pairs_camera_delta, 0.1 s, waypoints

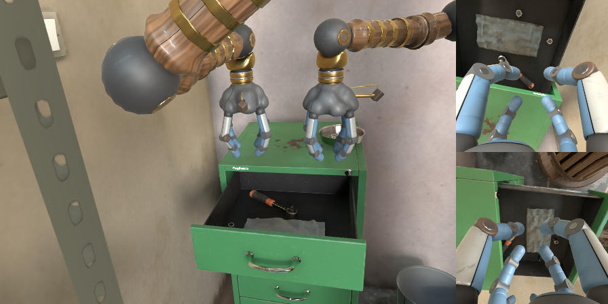R 262 -3 879, 8 92 38, -82 28 -49, 45, tips 0 -32 179, 32 0 179, 0 32 179, -33 0 179. L 54 -15 939, 10 92 38, -74 32 -59, 63, tips 0 41 179, 41 0 179, 0 -41 179, -41 0 179. Camera 1297, -10 -92 -38

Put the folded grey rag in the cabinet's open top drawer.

R: position x=+3 y=-12 z=-2 rotation rx=-0.3 ry=+0.2 rz=-0.3 grip=+1 thumb thumb_x=+0 thumb_y=+1 thumb_z=+0 index index_x=+0 index_y=+0 index_z=+0 middle middle_x=+0 middle_y=+0 middle_z=+1 ring ring_x=+0 ring_y=+0 ring_z=+0 | L: position x=-1 y=-6 z=-1 rotation rx=+0.0 ry=+0.2 rz=-0.1 grip=+1 thumb thumb_x=+0 thumb_y=+0 thumb_z=+0 index index_x=+0 index_y=+0 index_z=+0 middle middle_x=+0 middle_y=+0 middle_z=+0 ring ring_x=+0 ring_y=+0 ring_z=+0
